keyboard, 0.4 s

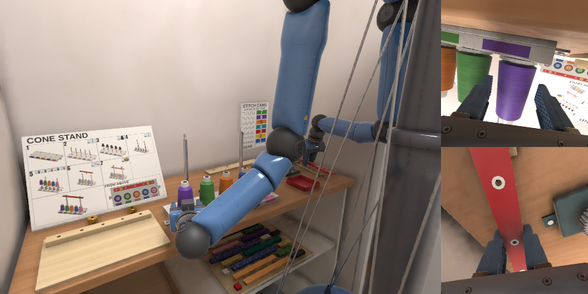R 446 382 1147, -8 96 25, -95 0 -30, 27. L -106 356 651, -20 16 97, -98 0 -21, 64. Base. Camera 424, 0 25 97, 100 0 0

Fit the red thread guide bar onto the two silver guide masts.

R> a19 r83 s38 i6 q11 j2 x27 L> a20 r14 s40 k9 l2
